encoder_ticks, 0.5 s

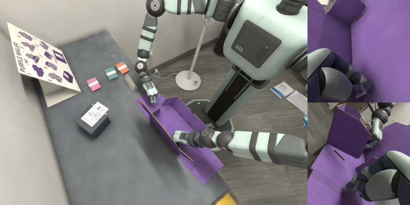R joints 93 41 25 86 -31 -33 -105, 457 -156 800, 5 38 -92, 10 92 39, 0, tips 9 44 100, 17 34 103, 1 45 107, -10 42 102. L joints 99 30 39 104 7 12 -86, 480 91 797, 7 4 -100, -53 85 0, 0, tips 7 -34 104, 16 -30 100, 3 -43 107, -10 -39 102. Torso joints 745. Base. Camera 689 197 1510, -27 -43 -86, -85 53 0
3101,2510,2327,3028,1698,1670,850,0,9,44,100,17,34,103,1,45,107,-10,42,102,3172,2394,2495,3226,2127,2186,1072,0,7,-34,104,16,-30,100,3,-43,107,-10,-39,102,745,0,0,2048

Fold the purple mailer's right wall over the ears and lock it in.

2987,2414,2467,2708,1688,1487,977,0,16,68,84,16,20,94,5,30,98,-10,42,102,3170,2394,2495,3225,2125,2185,1071,0,8,-47,98,16,-31,101,5,-28,98,-10,-38,101,745,0,0,2048
